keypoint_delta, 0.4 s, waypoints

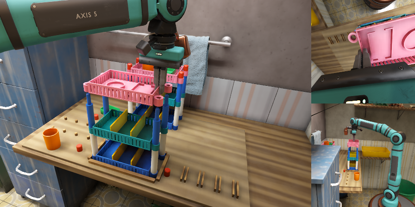R 23 246 539, 0 100 0, -94 0 33, 2. Camera 563, 2 48 88, 100 -5 0

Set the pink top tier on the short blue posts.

R500504499494500501502500498
